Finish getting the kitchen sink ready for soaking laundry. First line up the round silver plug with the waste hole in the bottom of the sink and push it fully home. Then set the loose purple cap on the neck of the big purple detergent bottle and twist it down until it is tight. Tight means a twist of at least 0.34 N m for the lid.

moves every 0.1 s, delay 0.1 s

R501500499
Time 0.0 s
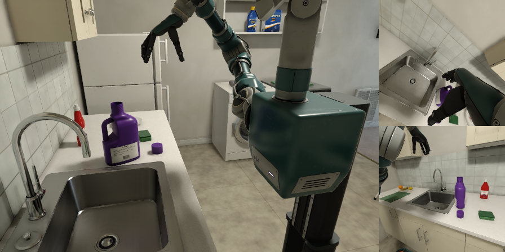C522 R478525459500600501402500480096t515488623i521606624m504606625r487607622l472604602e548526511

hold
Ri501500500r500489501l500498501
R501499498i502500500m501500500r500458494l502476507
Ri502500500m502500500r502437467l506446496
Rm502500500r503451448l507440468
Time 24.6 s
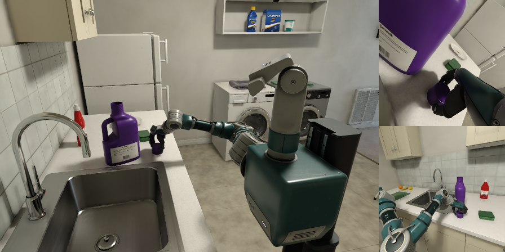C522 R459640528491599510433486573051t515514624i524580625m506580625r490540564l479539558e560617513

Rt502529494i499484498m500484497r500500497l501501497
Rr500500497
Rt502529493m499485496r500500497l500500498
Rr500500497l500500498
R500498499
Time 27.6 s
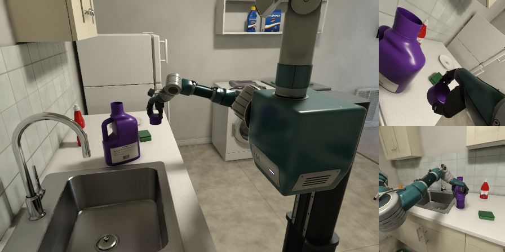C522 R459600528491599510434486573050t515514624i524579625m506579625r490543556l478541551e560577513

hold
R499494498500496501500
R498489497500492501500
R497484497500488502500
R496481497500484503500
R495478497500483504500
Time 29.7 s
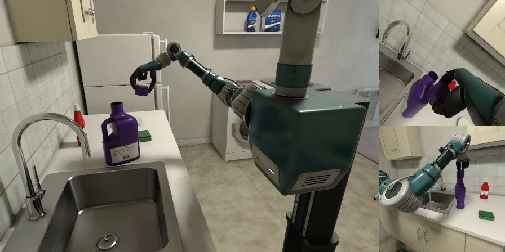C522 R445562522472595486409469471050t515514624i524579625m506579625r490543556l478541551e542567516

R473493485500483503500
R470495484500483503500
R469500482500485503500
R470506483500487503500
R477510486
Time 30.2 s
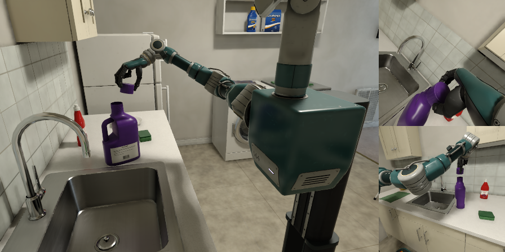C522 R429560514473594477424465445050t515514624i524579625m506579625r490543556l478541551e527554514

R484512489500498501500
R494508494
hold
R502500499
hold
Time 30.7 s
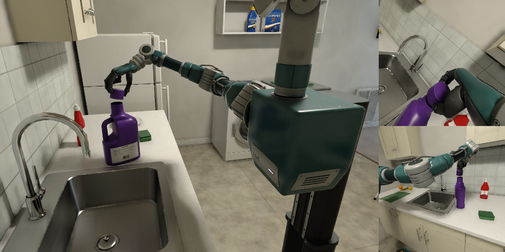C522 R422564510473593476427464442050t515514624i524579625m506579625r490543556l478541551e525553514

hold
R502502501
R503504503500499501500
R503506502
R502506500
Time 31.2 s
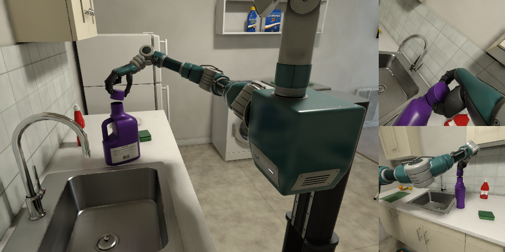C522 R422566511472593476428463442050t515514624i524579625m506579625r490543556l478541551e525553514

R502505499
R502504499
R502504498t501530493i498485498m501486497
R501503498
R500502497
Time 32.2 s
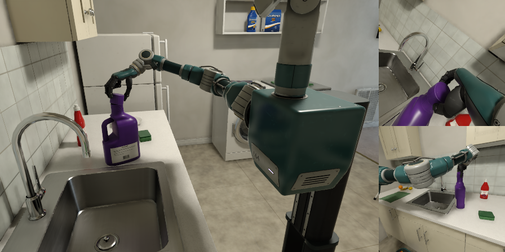C522 R421570511473593476427464442051t514514624i524579625m507580625r490543556l478541551e525553514

R498503496506500493500
R498503495507500492500t503530493
R499503496507500492500
R500503497506500493500
R501504498504500494500
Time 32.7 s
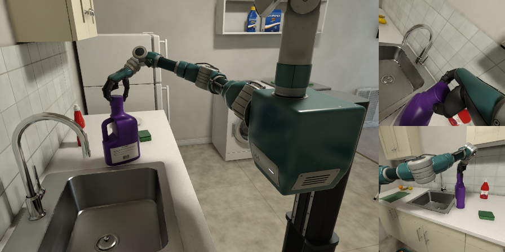C522 R420572510486598487424481438051t514514624i524579625m507580625r490543556l478541551e519549511

R502503498503500496500
R502502499
Rt504530493
hold
hold
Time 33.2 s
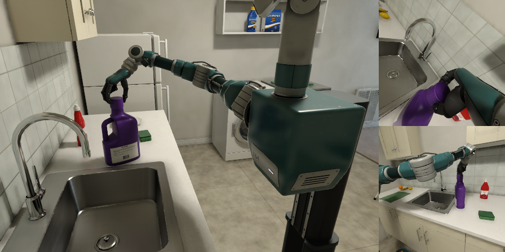C522 R420574510491599490423487438051t515514624i524579625m507580625r490543556l478541551e517549511

hold
hold
R504499498
hold
hold
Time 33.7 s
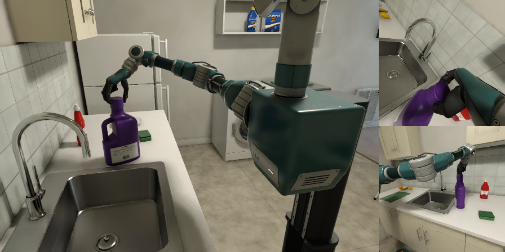C522 R420574510491599490423487438051t515514624i524579625m507580625r490543556l478541551e518549511

hold
Rt504535491i498482497m499483495
R503501499t504536490i498481496m499482495
R503504499
R503506498
R502507498t504536490
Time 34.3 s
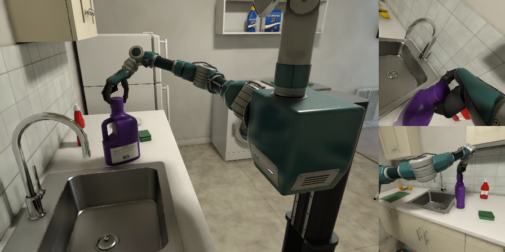C522 R420575510491599490423487438050t515514624i523579625m506579625r490543556l478541551e519550511

R502507499
R502509499
R503511498500501500500
R503508498500506500500
R503508499500512499500
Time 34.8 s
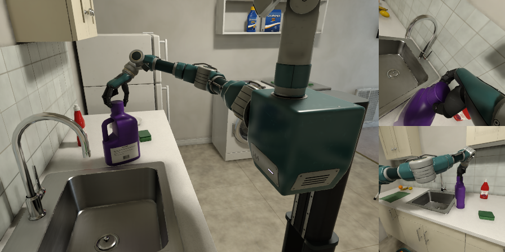C522 R420578509490599490422486439050t514515624i523580625m506580625r490543556l478541551e520551512

R502508499500520499500
R502508499500526499500
R503508499500528499500
R503508499500529500500
R502508499500529500500e513511502
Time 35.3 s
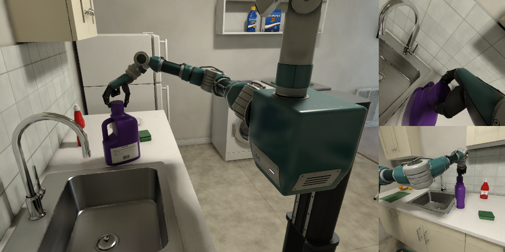C522 R421578509488599495404487475050t513515624i523580625m506581625r490543556l478541551e528556515

R502508499500529499500
R502508499500529499500
R502508499500529499500
R502507499500529500500
R502507499500529500500
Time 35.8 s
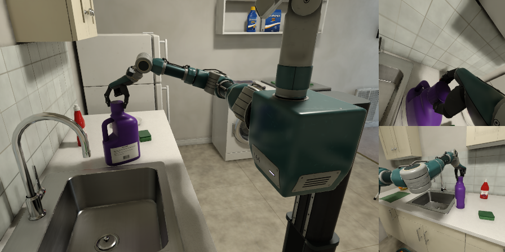C522 R421578509486599501404487526050t514516624i524581625m506581625r490543556l478541551e529557515

R502507499501530499500
R501507499501530499500
R501507499500529499500e482487493
R502507499500529499500
R502506499501529499500e478483490
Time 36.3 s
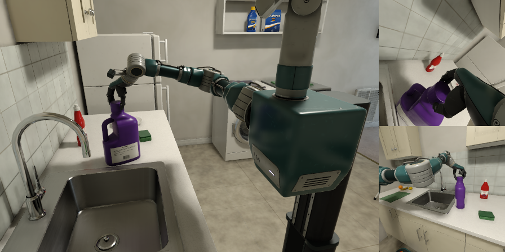C522 R420578509489599507430487570050t515516624i524581625m506581625r490543556l478541551e520551512

R502506499501529499500e477482489
R501506499500530499500e475484487
R502506499500530499500e473487485
R502506499501529499500
R502505499501528499500
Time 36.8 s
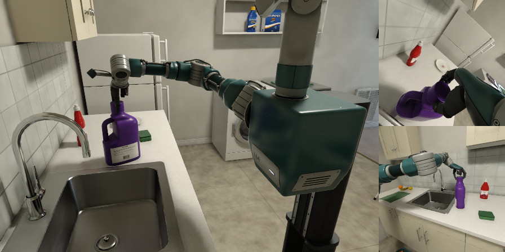C522 R420579509494599512475487596050t516516624i524581625m506580625r490543556l478541551e507543505

R502505499500524499500
R502505499500517499500
R503505499501509500500
R503505500501504500500
hold
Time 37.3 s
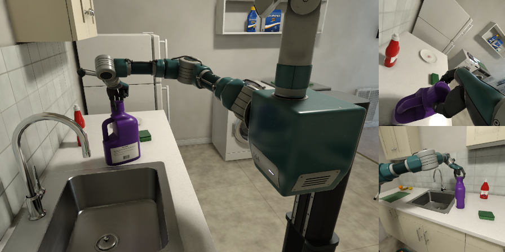C522 R420579509498599513505487599050t516516624i524581625m506580625r490543556l478541551e500540501

hold
R502503499500500499500t502527494i499484498m500485497
R502501499t500509499i500495500m500495499
R502500499t500499500i500501500m500501500
R503498499500499500500t500499500m500501500
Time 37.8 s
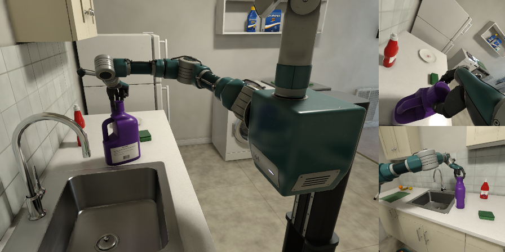C522 R420579509499599513505487599053t517514624i524582625m506581625r490543556l478541551e500540500

R503498499500493500500t500499500i499502500m500502500
R502498499501486500500t500499500i499502500m500502500
R502499500501477500500t499494500i500505500m500505500r500499501l500499501
R502499500500470500500t499488500i500510500m500510500r500499502l500499504
R502499500499466500500t499490500r500498506l500499503
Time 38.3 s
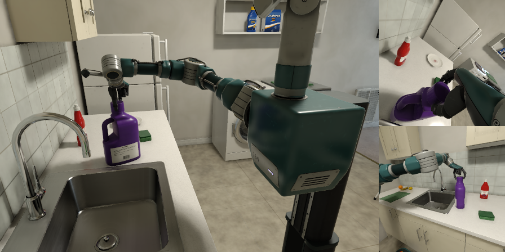C522 R420578509495599512474487596066t516507624i524588625m506588625r490542557l478541553e508544506

R501499500499466501500t499495500i500503500m500504500r500499504l501499506
R501499499500466501500l501499504
R501500499500466501500r500498503l501499504
R501500499500466500500r500498503l500500502
R502499500499466500500r500499503
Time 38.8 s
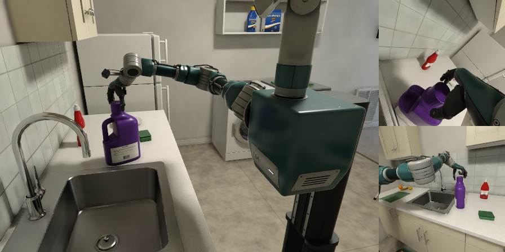C522 R420578509489599507423487562075t515502624i524592625m506592625r490539563l479539559e523553513

R502499500499466501500
R502499501499466501500r500501501
R502500501500466501500r500501501
R501500500500466501500
R501500500499466500500
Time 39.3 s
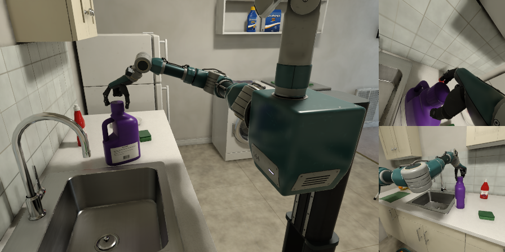C522 R420578510487599499401487505075t515502624i524592625m506592625r490540565l478539559e530557515

R501499500499466500500r500500501
R501499500500466500500
R501499500500465501500
R501498500500465501500
R501498499500467500500
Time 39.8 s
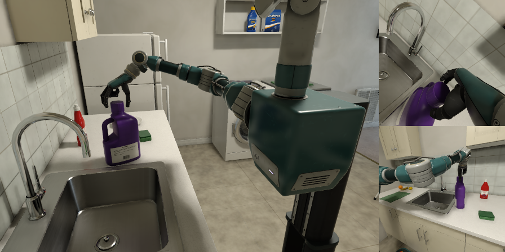C522 R420578510490599491417487446075t515502624i524592625m506592625r490540566l479539559e521552512

R501498498500473500500e470477485
R502499498500480501500
R503496500500489501500
hold
hold
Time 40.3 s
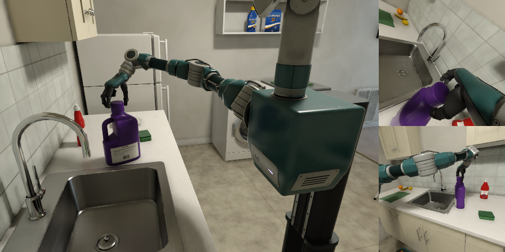C522 R420578510493599488437487423075t515502624i524592625m506592625r490540566l479539559e511545508

hold
R503500498t500503500i500498500m500497500
Rt500505500i500495500m500495500
R504499498t500505500m500495500
Rt500505500i500495500m500495500
Rt500505500i500495500m500495500
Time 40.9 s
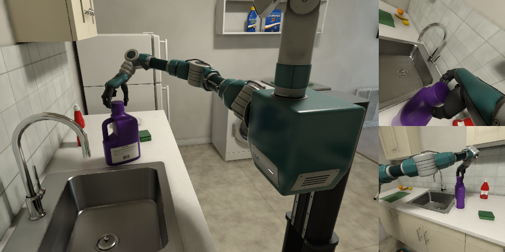C522 R420578510493599488437487423066t515506624i524587625m506587625r490540566l479539559e512545508

Rt500505500i500495500m500495500
Rt499505500i500495500m500495500
Rt499504500i500495500m500495500
Rt500504500i500499500m501500500
R502500499t500507500i500497500m500497500r500500499
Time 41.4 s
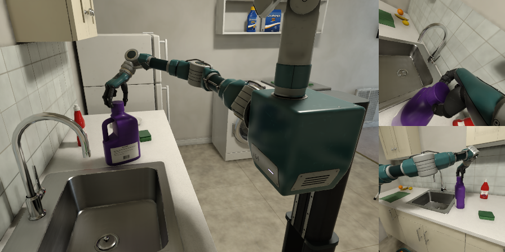C522 R420578510493599488437487423054t515512624i524581626m507581626r490540566l479539559e512545508

R502503499t501521497i499491499m500490498r500500497l500500498
R502506499t502533492i499483497m499483495l501500497
R502509499t503535491i499482497m499482495r500500497
R502511499501501500500t503536490i498480497m500480495r500500497l501501498
R502513500501506500500i498481497m500481495r500500497l500500498
R502514500500513499500r500500497l500500498
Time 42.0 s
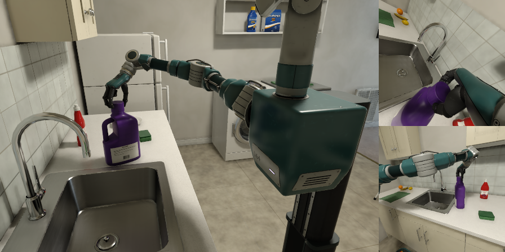C522 R420579510492599489436486424050t515515624i524579625m506580625r491540562l479540556e513547509

R501515500500521499500r500500497l500500498
R501515500500527498500
R501515500500530498500r500501498l500501498
R501515499500531499500
R501515499500531499500
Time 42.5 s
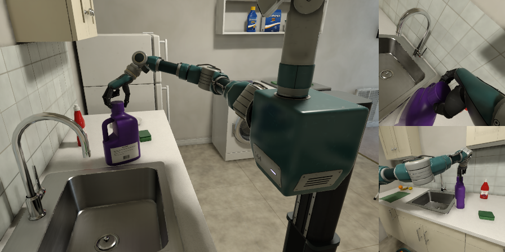C522 R421579509488599493410486458050t513515624i524579625m506580625r491540558l479541553e526554514

R500515499500531498500r499501499l500501498
R500515499500532498500
R500515499500532498500
R500515499500531498500r500501499
R500515499500531498500
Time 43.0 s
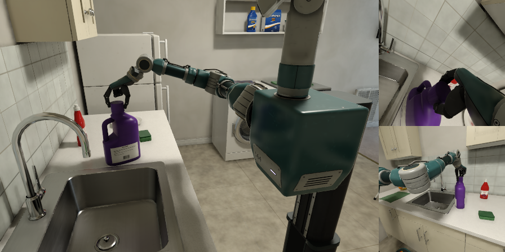C522 R421579509485599499402486513050t513515624i524579625m506581625r490541557l478542551e530557515

R499514499500531498500
R499514499500532498500
R500514499501532498500
R500514499501532498500
R499514499500531498500
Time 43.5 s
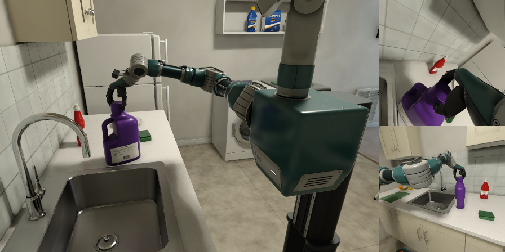C522 R420579509487599507424486563050t513515624i524579625m506581625r490542556l478542551e522553513

R499513499500531498500e475484489
R500513499500529498500e474483488
R500513499501526498500e476487488
R500513499500521498500e480489489
R500513499500518498500e485493491
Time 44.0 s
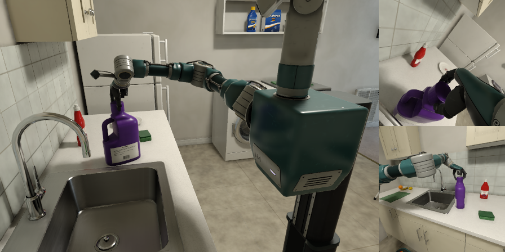C522 R420579509492599512464486592050t511516624i524579625m507581625r490542556l478542551e510544507

R501512499500516499500e484496491
R501512499500515498500e485497491
R501512500500515498500e487495491
R501512500500515499500e487496491
R502512499499516499500
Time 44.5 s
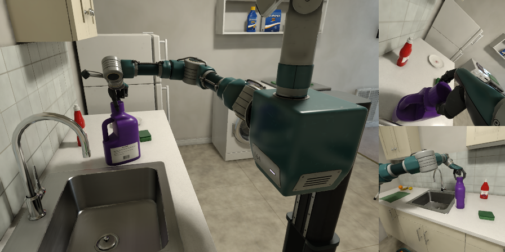C522 R419580509496599514489486598049t507517623i525579625m507582625r490542556l478542551e503541502

R502512499499515499500
R502512499499510499500
Rt512534492r500501499
hold
hold
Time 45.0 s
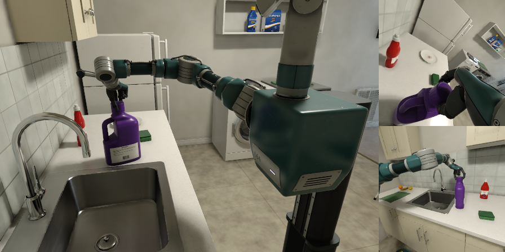C522 R419580509497599514504486599048t504517623i525578625m508582625r490543556l478542550e499540500

R502508500t507517498i498491499m499489499
R502505500t501500500i500500501m500499500r500499500
R502502500t500499500i500501500m500501500
R503498500t501499500i500502500m500501500
R503495499t501499500i500502500m500502500
R503492498500501500500t501499500i500503500m500503500
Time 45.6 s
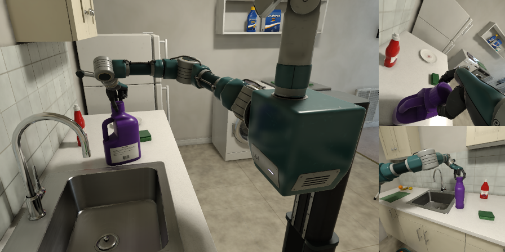C522 R419579509499599513505487599054t503513623i525580625m508584625r490542556l478542550e499540500

R502484498t505490501i500508500m499508500r500498502l501498502
R503476498500500500500t509485501i499513500m499513500r500499506l500498505
R508472494500498500500t508485501i499513500m499513500r500499505l500499504
R517474490500496500500t506492501m499507500l500499506
R529483483500492500500m499501500r500501504e521500514
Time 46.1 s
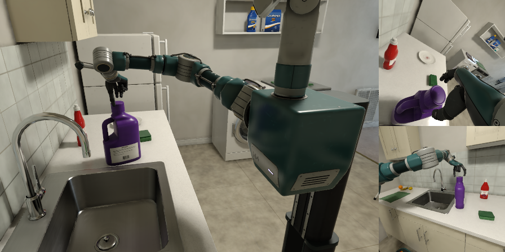C522 R421569508499599513504487599084t512498624i524595626m507599625r490540561l478540555e501537501

R540492477500489500500t502500500m500497500l501500504e531497518
R543497475500488500500t501501500e534494517
R542499475500489500500r500500502e532493514
R535500478499491499500e526494510
R525500483499493499500r500499501e519497507
